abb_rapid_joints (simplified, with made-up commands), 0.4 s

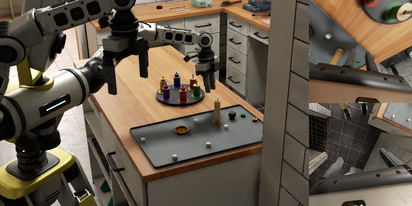R joints 152 -6 -131 51 -18 105 -137, 404 5 432, 0 0 -100, 0 100 0, 110. L joints 46 111 -66 68 116 -72 -43, 226 707 104, 15 0 -99, 1 100 0, 30. Torso joints 390. Base. Camera 1071 -747 848, -56 71 -43, 80 60 -5
T_ROB_R: MoveAbsJ [152.4,-6.0,-130.8,51.5,-17.5,104.9,-137.4], v10, fine, tool0;
T_ROB_R: g_MoveTo 110.0;
T_ROB_L: MoveAbsJ [45.6,110.6,-66.1,68.5,116.5,-72.2,-42.8], v10, fine, tool0;
T_ROB_L: g_MoveTo 29.8;
Set_torso [389.7];
Set_base [0.0,0.0,0.0];

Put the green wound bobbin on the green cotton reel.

T_ROB_R: MoveAbsJ [152.3,-6.0,-130.8,51.4,-17.5,104.9,-137.4], v10, fine, tool0;
T_ROB_L: MoveAbsJ [42.4,94.4,-48.1,57.2,100.7,-75.3,-23.1], v300, fine, tool0;
Set_base [-0.1,0.0,0.0];
